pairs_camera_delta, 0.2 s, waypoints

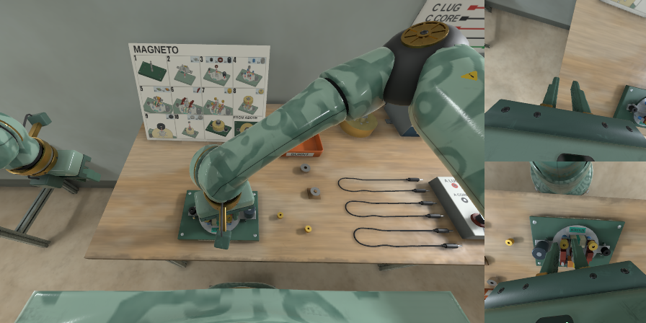R -35 134 474, 0 57 82, -96 22 -15, 24. L -381 38 482, -1 33 94, 100 0 1, 24. Base. Head 0 55. Camera 538, 0 -57 -82

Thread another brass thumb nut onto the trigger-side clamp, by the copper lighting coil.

R: position x=+0 y=-13 z=-18 rotation rx=+0.1 ry=+0.0 rz=+0.0 | L: position x=+0 y=+0 z=+0 | base forward=+0 left=+0 turn_left=+0.0
